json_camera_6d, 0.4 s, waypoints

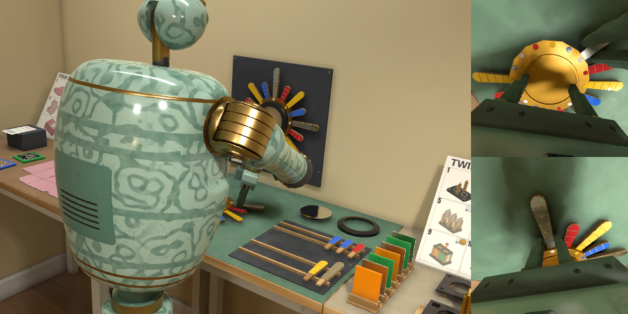R 15 146 1630, -30 90 32, -7 32 -95, 24. L -81 130 1631, -5 95 32, 53 30 -79, 80. Base. Camera 667, 5 -95 -31
{"right": {"position": [0.015, 0.146, 1.630], "rotation": [0.951, 0.309, 0.029, -0.073, 0.315, -0.946], "gripper": 0.024}, "left": {"position": [-0.081, 0.130, 1.631], "rotation": [0.847, -0.131, 0.515, 0.529, 0.297, -0.795], "gripper": 0.080}, "base": [0.000, 0.000, 0.000]}

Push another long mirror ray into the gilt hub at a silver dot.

{"right": {"position": [0.019, 0.132, 1.623], "rotation": [0.951, 0.309, 0.029, -0.074, 0.315, -0.946], "gripper": 0.024}, "left": {"position": [-0.081, 0.131, 1.631], "rotation": [0.850, -0.129, 0.511, 0.524, 0.298, -0.798], "gripper": 0.088}, "base": [0.000, 0.000, 0.000]}
